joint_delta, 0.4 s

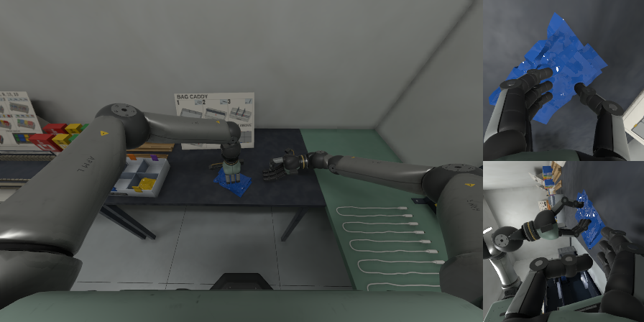R joints 72 46 -112 76 10 55 -115, 584 -103 874, 1 98 -21, -1 -21 -98, 21, tips 0 27 111, 23 66 147, 0 66 147, -23 65 147. L joints 91 8 -117 77 -62 -4 -10, 604 47 783, 18 4 -98, 97 17 19, 35, tips 0 27 145, 23 -26 146, 0 -25 147, -23 -25 147. Torso joints 706. Base. Head 0 49. Camera 134 -2 1430, 66 0 -75, 0 -100 0

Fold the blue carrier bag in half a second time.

R500500500500500500500499t500500500i500500500m500500500r500500500 L515519480552543501369501t500499500i500500500m500499501r500496501
